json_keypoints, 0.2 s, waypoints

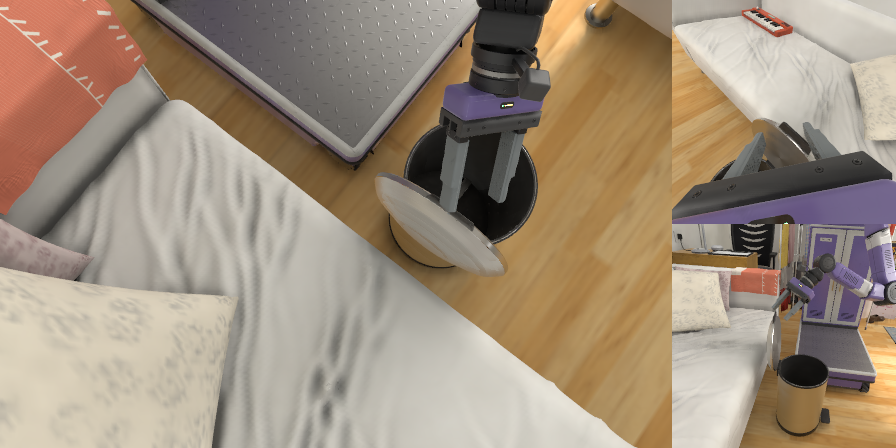R 609 -321 634, 41 -59 -70, -57 -76 31, 64. Camera 584 -561 1306, -13 15 -98, 78 62 -1
{"arm": {"points": [560.4, -250.0, 717.6, 633.3, -288.8, 620.9, 585.4, -352.8, 647.0]}}

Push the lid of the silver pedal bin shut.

{"arm": {"points": [560.4, -249.4, 716.9, 633.7, -288.4, 620.6, 585.7, -352.4, 646.8]}}
